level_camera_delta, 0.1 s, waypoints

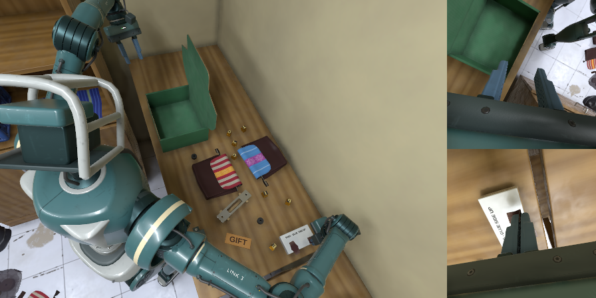R 412 894 176, 0 100 0, 33 0 -94, 1. L -288 609 769, 26 90 -34, -79 0 -61, 41. Base. Camera 965, 7 85 53, 100 -8 0

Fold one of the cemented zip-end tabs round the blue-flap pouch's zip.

R476499546500500500499 L499500500500499500500 B500500500
